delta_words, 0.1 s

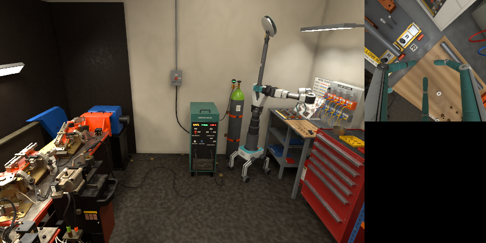R 1532 871 2546, 15 99 1, 25 -3 -97, 56, tips 0 -35 199, 30 17 199, -30 18 199. Base. Camera 1830, 0 36 93, 100 0 0

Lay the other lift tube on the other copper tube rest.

R right 12 near 61 tipnear 5 ccw 27 tipright 2 open 1t500500500i500500500m500500500 B500500500
